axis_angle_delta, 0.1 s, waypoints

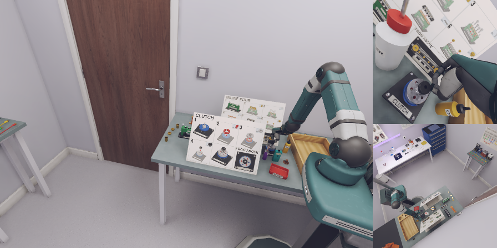R 228 -484 63, 0 0 -100, 30 -95 0, 0, tips 17 43 105, 19 52 108, 7 44 63. Base. Camera 418 716 859, 29 -78 -55, -92 -38 6

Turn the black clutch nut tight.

position: -1.3 6.0 0.0; rotation: 0.00 0.85 0.53 0.1; thumb: 0.1 0.1 -0.1; index: 0.1 -0.3 -0.2; middle: 0.0 0.0 0.2
base: -0.1 0.0 -0.2
